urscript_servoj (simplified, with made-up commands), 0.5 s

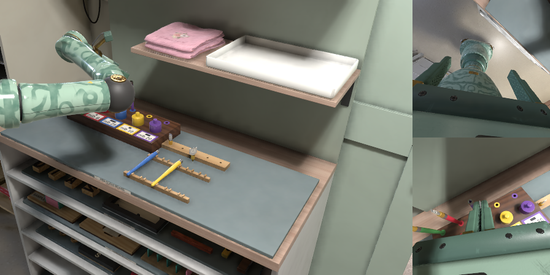R joints 83 55 -72 105 70 -119 -55, 595 -399 1071, 58 -55 -61, -68 -73 0, 3. L joints 132 13 -87 100 164 -116 128, 349 -1 1213, 0 0 -100, 0 -100 0, 110. Torso joints 325. Base. Camera -634 -789 1609, 85 7 -52, 11 -99 5
right: servoj([1.4443, 0.9590, -1.2592, 1.8394, 1.2299, -2.0714, -0.9612])
right: rq_move(248)
left: servoj([2.3059, 0.2290, -1.5137, 1.7463, 2.8595, -2.0219, 2.2334])
left: rq_move(0)
set_torso([0.325])
set_base([0.000, 0.000, 0.0000])

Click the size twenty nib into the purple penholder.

right: servoj([1.4838, 0.8898, -1.2336, 1.7666, 1.3125, -2.0628, -1.0446])
right: rq_move(254)
set_base([0.000, 0.000, -0.0003])
